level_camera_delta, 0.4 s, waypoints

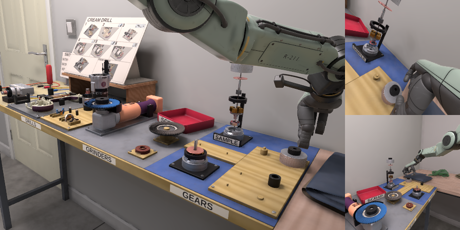R 355 264 650, 0 100 0, 41 0 91, 28, tips 22 24 129, 22 89 131, 8 52 89, -13 48 80. Base. Camera 324, 1 30 95, 100 -5 0

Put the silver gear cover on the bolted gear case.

R495508502500500500495t500504500i500497500m500500500r500500499
